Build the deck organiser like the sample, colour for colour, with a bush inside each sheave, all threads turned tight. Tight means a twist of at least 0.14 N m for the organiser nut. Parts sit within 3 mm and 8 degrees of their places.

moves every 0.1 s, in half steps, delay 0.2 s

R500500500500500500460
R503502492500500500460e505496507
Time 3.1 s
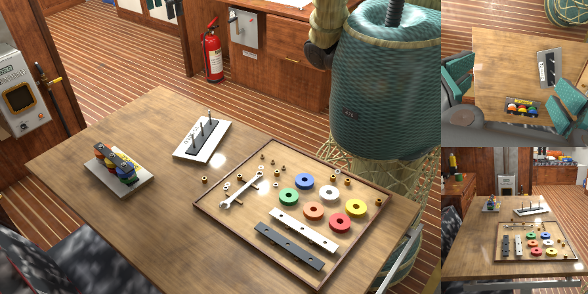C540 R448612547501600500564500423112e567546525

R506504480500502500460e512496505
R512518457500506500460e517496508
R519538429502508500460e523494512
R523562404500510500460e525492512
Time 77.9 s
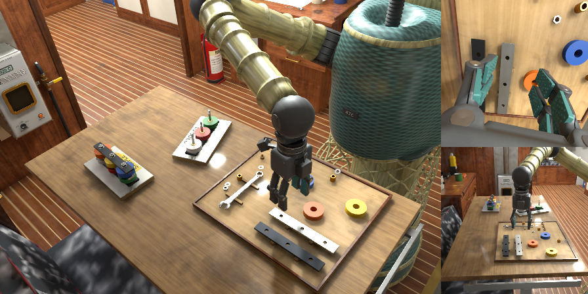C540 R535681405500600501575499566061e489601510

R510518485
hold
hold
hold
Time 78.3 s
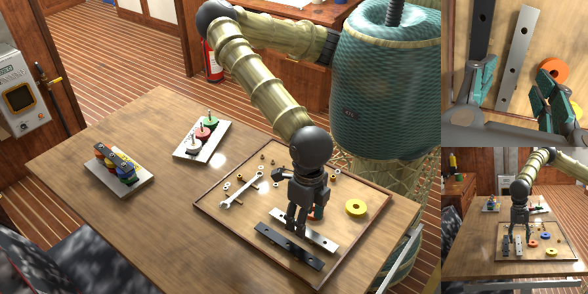C540 R540688398500600501569499573061e491605504

R498500500500500500477
hold
hold
hold
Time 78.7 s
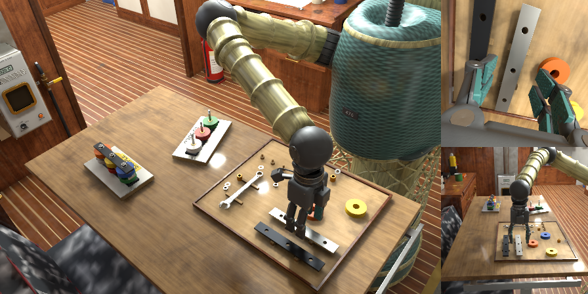C540 R540688398500600500569499573053e491605504

R498502500
R496504500500498502500
R494510499
R498520500
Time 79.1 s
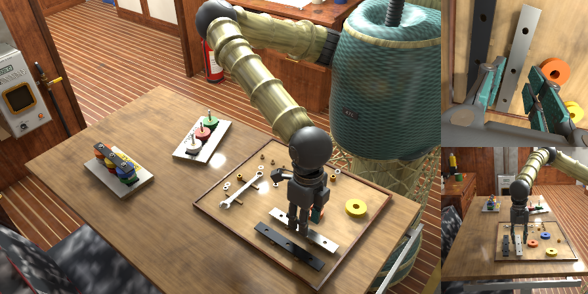C540 R539689398500600500568500573038e491605504

R500524500
R500518500
R500508500
hold
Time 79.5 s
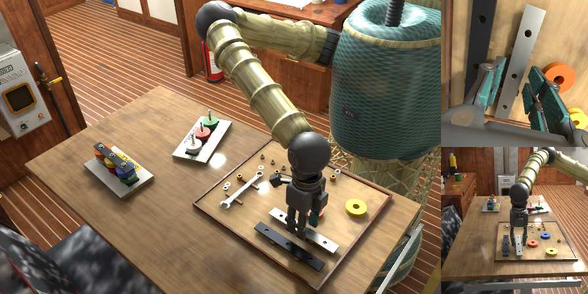C540 R539693398500600500568500573038e491606504

hold
R500500500500500500481
hold
hold
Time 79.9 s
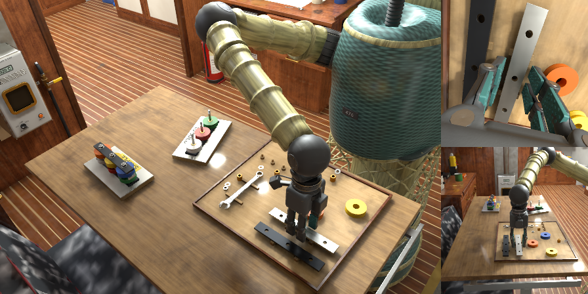C540 R539693398500600500568500573038e490606504

hold
R502496500
R500480502500500500492e497498506
R497458506500502500500e497488514
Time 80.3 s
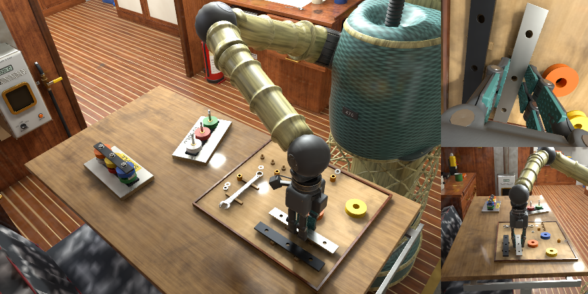C540 R539693398500600500568500573025e491606504

R486428519500508500500e495468536
R474408538500514500500e490454557
R455422568500522498500e478456582
R439450589500532498500e466462601
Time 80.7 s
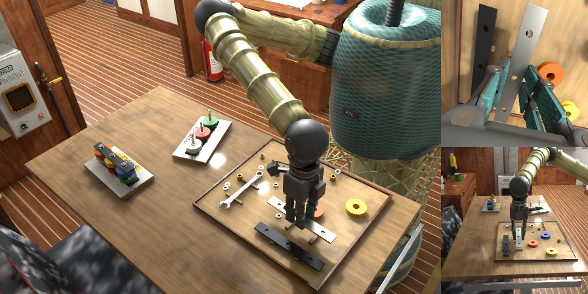C540 R536679402500600500572500569025e489600511

R428478604500536500500e459474613
R425494609502538500500e461482617
R425500611502540500500e464488619
R423500611502540500500e470490622
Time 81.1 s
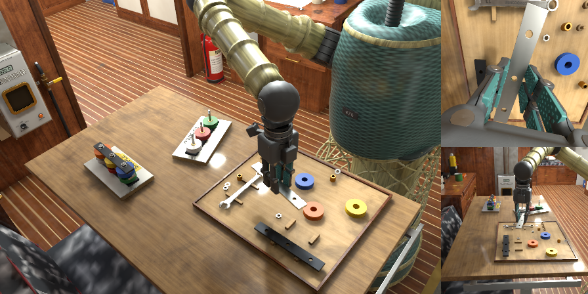C540 R521673423500600499587500549025e481594535

R423500611502540500500e474496622
R423500613502540500500e478500624
R423500613502540500500e484504625
R423502613502540500500e488510625
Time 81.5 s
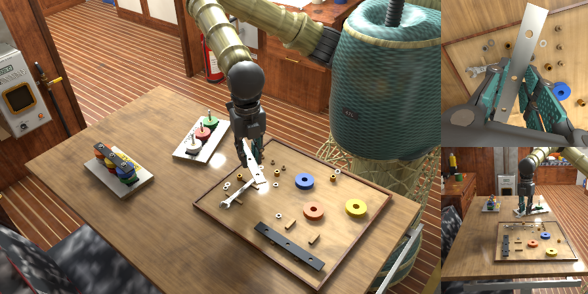C540 R505673447500600499598500521025e475593562

R423502611502540500500e492516624
R423500611502540500500e496520622
R423500611502540500500e502526621
R425500609502540500500e507530615
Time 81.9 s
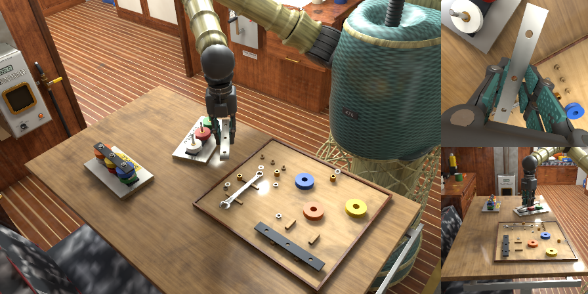C540 R488673471500600499600500491025e473597590

R435502594502534500500e507532599
R449504575502528500500e507528575
R467514549502518500500e504520547
R483520527502510502500e500514522
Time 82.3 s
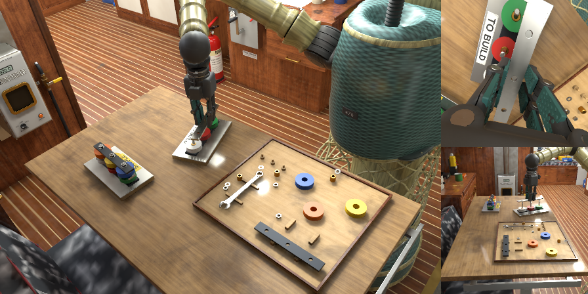C540 R474673492501600499594499466025e475604612

R493514509
hold
hold
hold
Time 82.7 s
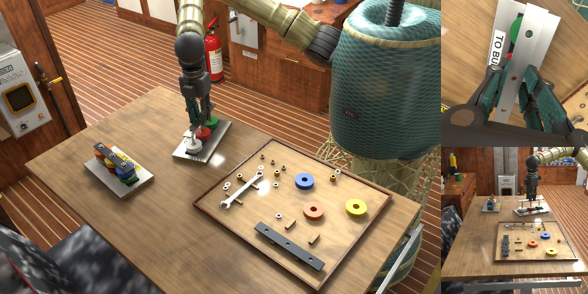C540 R472676495500600500592500462025e475606615

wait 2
R502500500
R502504500500498500500
R500506500
R500508500
R502510498
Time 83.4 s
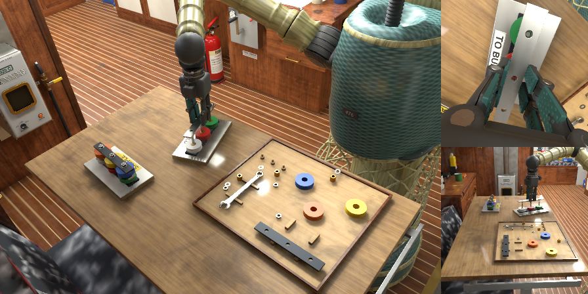C540 R472677495500600500593500463025e475606615

R502510498
R502510498
R500508500
R500508500
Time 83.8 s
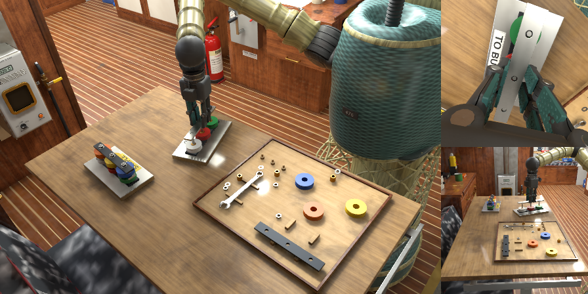C540 R472679495500600500593500463025e474606615

R502510500
R502510500
R502510500
R500510500
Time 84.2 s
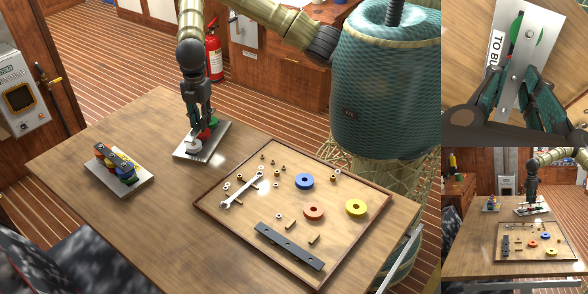C540 R472681495500600500593500463025e474607615

R500510500
R500510498
R502510498
R502508500
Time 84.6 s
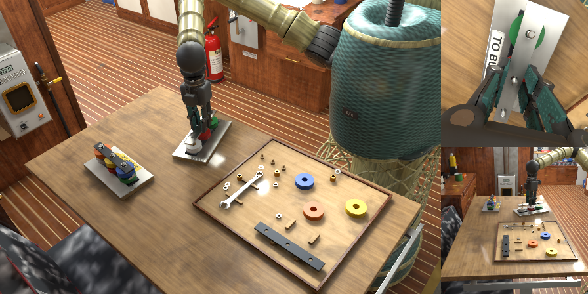C540 R472684495500600500593500463025e474607614

R500508500
R500508500
R500510498e494510497
R502510498
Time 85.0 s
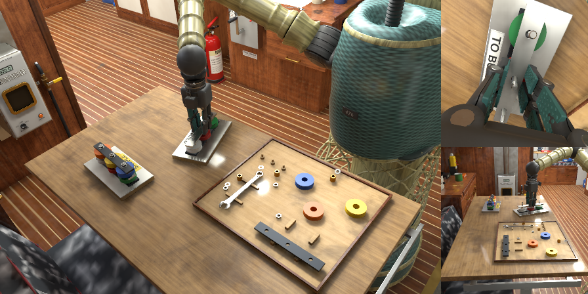C540 R472686495500600500593500463025e473608614

R502508500
R500504500
R500504500500500500500
hold
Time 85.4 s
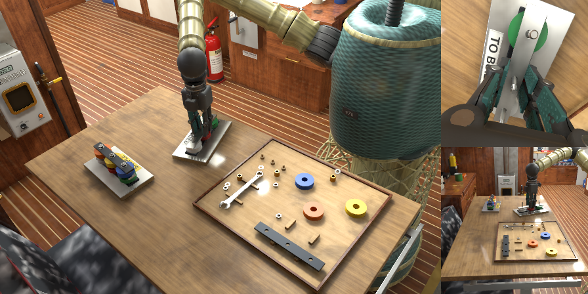C540 R472688495500600500593500463025e472609614

R500502500
R500500500500500500500
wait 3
R502500498500500500511
hold
hold
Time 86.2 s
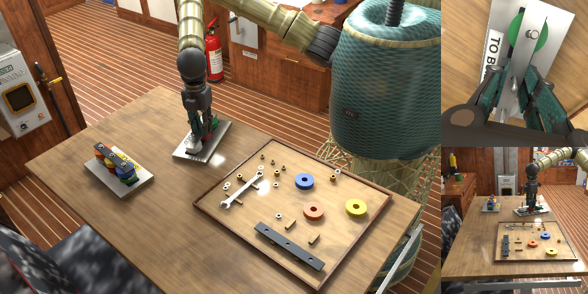C540 R472688495500600500593500463025e472609613

hold
R500498500
R500486500
R500470500
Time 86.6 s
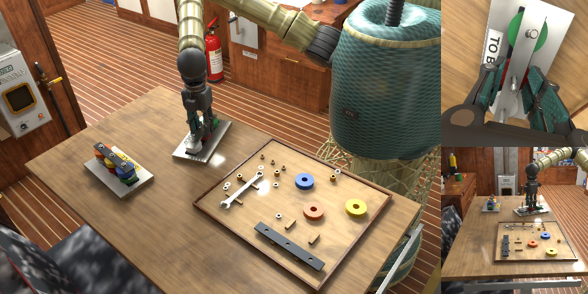C540 R472688495500600500593500463036e472609613

R502448500
R504430498e513480507
R515442491500498500500e508482497
R528468481500496500500
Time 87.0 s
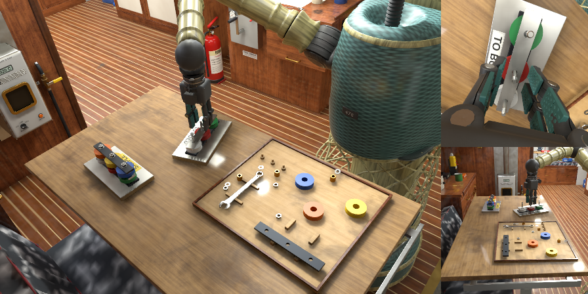C540 R472677495500600500593500463036e475606615

R551490467500492500500
R575498453500488500500e501470450
R594498443500484500500e500466434
R605500436500482500500e504462422
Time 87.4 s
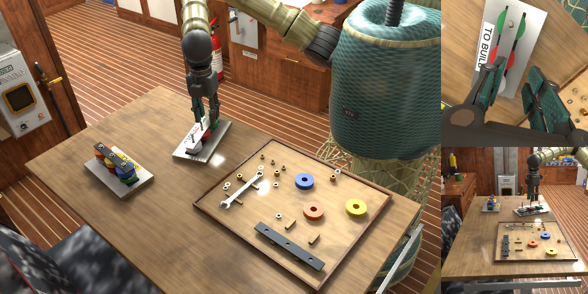C540 R483673489500600500595500468036e475600608

R609500434500482500500e508458412
R611500434500482500500e511460409
R611500434498482498500e513462405
R609500434498482498500e518466401
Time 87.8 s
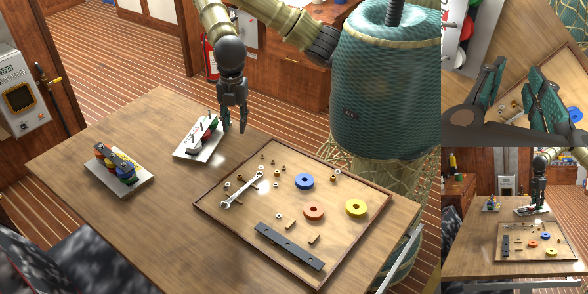C540 R505673475499600501598501481036e477591589

R609500432498482498500e522468398
R611500432498482500500e526472394
R609500434500482500500e530474392
R609502434500482498500e534478393
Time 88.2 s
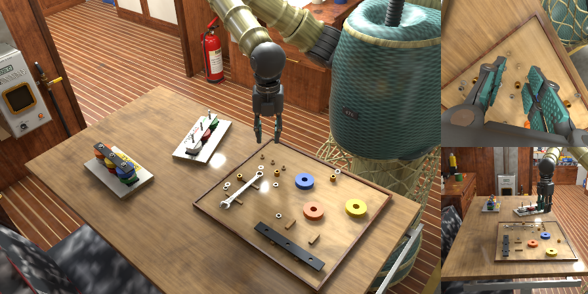C540 R529673461499600500600501495037e482583566

R609512432498482498500e537484389
R609526432498482498500e539492385
R598548439498484498500e537504387
R587564448498486498500e534514393
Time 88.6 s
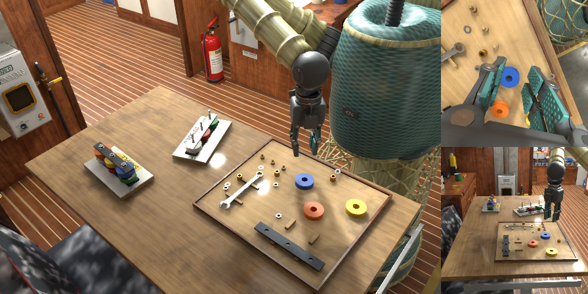C540 R552676447499600500600501508036e491579542

R562558462498488498500e526516418
R539540476e517514447
R519520490498498500500e506508476
Re501504492
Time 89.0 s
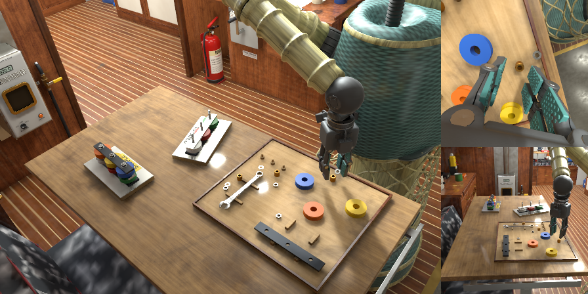C540 R566687438500600501599500516036e497581523

hold
hold
R497500508500500500487
R496500516
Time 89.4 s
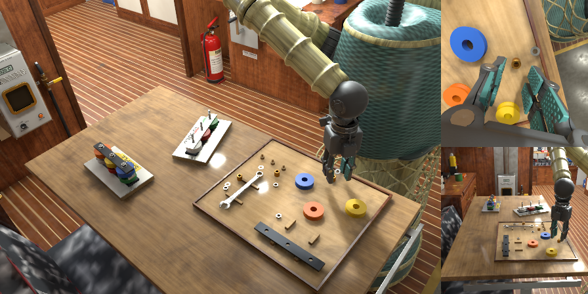C540 R567688438500600500599500516036e497582522

R496504518
R497510514
R497520508
R500528502
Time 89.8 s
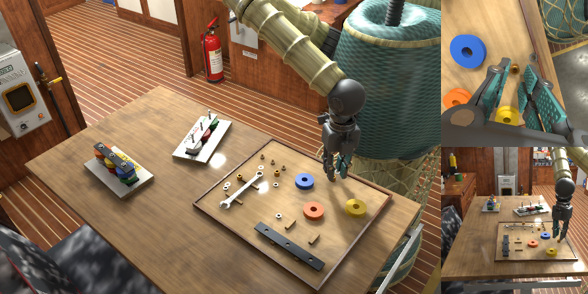C540 R566689441500600500599500517024e496581524

R500524500
R500516500
hold
hold
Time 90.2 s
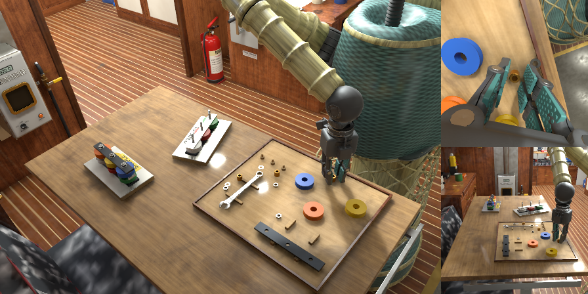C540 R566694441500600500599500516023e496582523

hold
R502500498500500500485
hold
R500500500
hold
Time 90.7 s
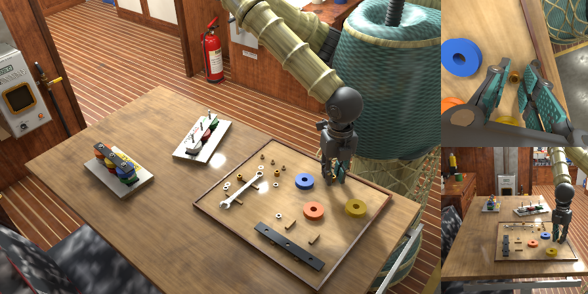C540 R566694441500600500599500516019e496582522

hold
R500500500500498500497
R500490500500498500497e493504505
R500474500500500500497e495498514
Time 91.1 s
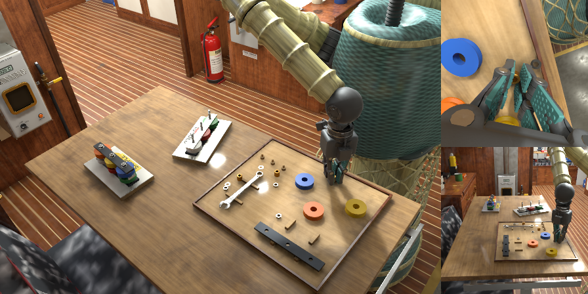C540 R566694441500600500599500517011e496582523

R491448505e493488531
R477418514e488478559
R453408528e476482582
R428420541e464492601
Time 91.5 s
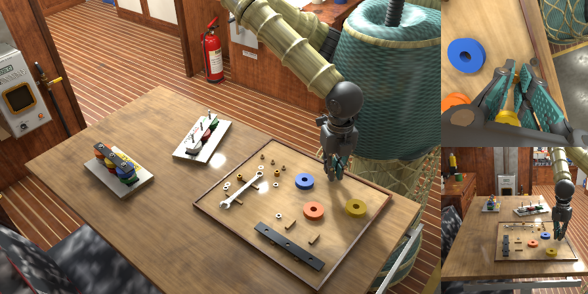C540 R565686442500600500599500517011e494580530

R409448551e455508608
R396476558e451522608
R390492562e451532608
R389500564502500500500e456536606
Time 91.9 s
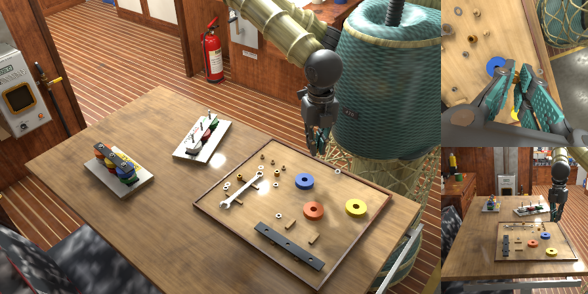C540 R548672452500600499599500517011e485582553

R389502564e460538605
R389502564e466540603
R389502564e472544602
R390502562e478546598
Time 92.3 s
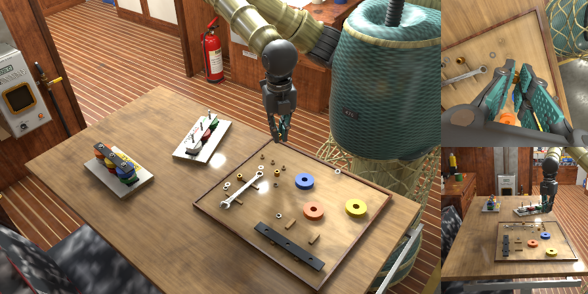C540 R524671465501600499599500517011e476590576

R388502561e483546595
R387502563e487546591
R391502564e492546586
R392502562e494546578
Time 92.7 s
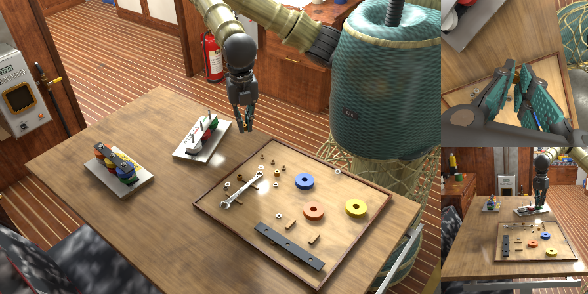C540 R500671479501600499599500517011e472601598

R400502555e498540566
R417504546502500500500e499532550
R443510533e499526532
R466518517
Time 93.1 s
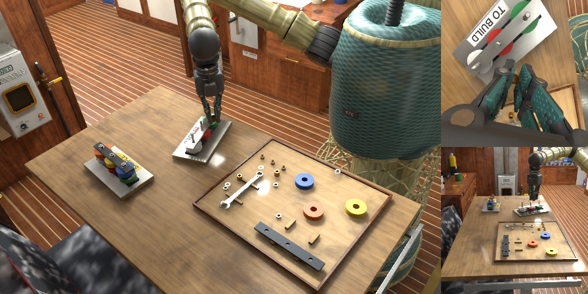C540 R478671491501600499599499517011e472610613

R485518507
R496510502
hold
hold
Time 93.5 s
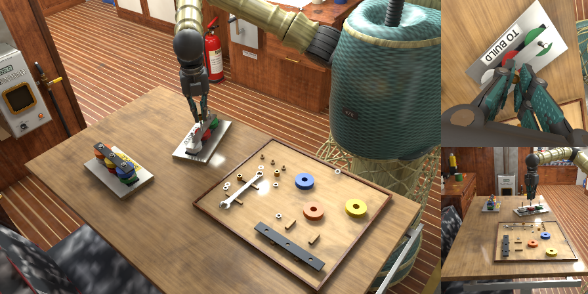C540 R472674495501600500599499517011e471613615

hold
hold
R502498498
hold
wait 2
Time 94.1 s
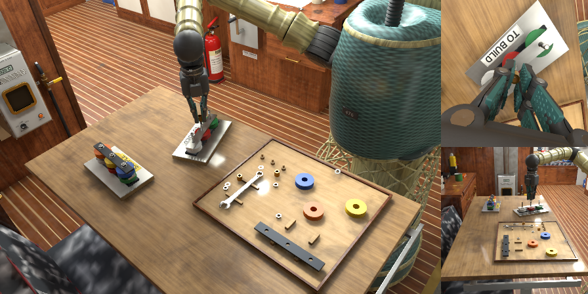C540 R472674495500600500599500517011e471612615

hold
R500502500
R500506500
R502508500
R502508500
R500508500
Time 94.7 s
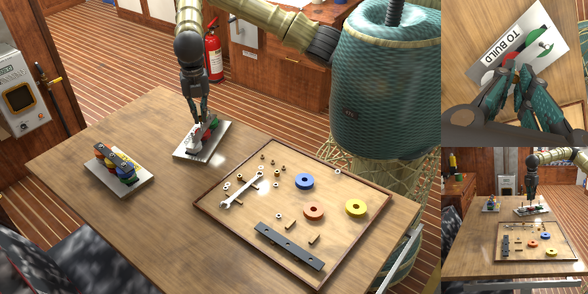C540 R472676495500600500599500517011e471613615

R500510498
R502510498
R502508500
R500508500
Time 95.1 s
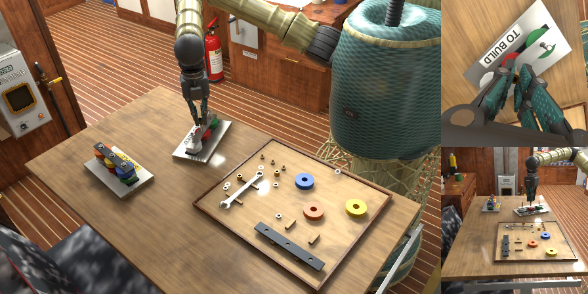C540 R472678495500600500599500517011e471613615

R500510500
R502510498
R502510498
R500510500
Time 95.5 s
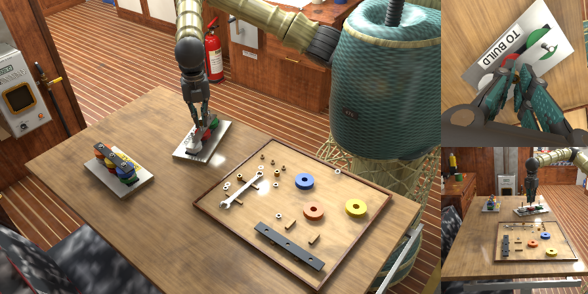C540 R472680495500600500599500517011e471614615

R500510500
R502510500
R502508500
R500508500
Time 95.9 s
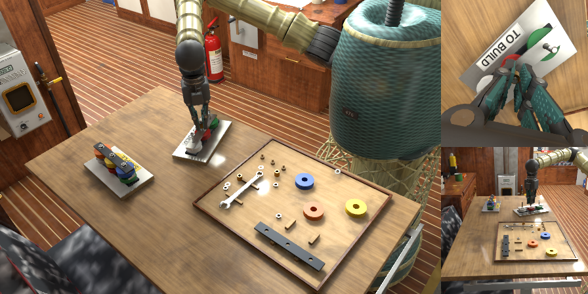C540 R472682495500600500599500517011e470614615

R500510498
R502510498
R502506500
hold
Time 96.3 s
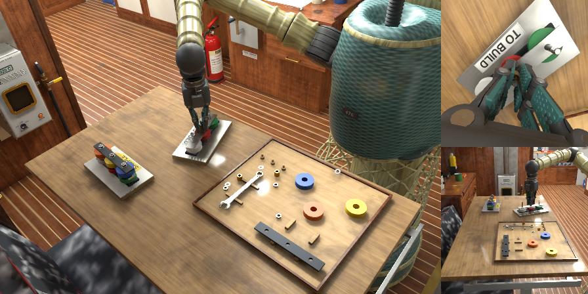C540 R472684495500600500599500517011e470615615

hold
R500502498
hold
R500502498500500500513
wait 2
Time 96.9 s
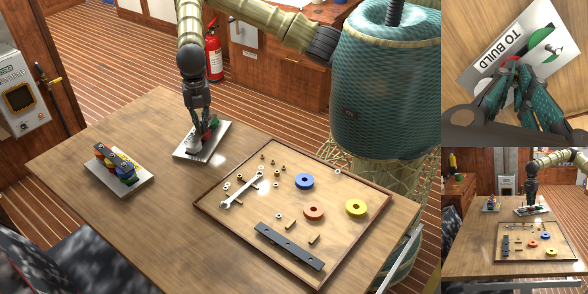C540 R472685495500600500599500517012e470615615

hold
R502488500e500502502
R502472500e502498502
R504454498e506488501
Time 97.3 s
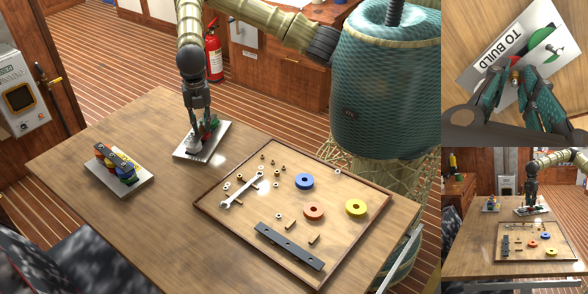C540 R472684495500600500599500517024e470615615

R507438493e508476497
R520442482500502500500e508470483
R537464465500504500500e503468466
R559486447500506500500e501464444
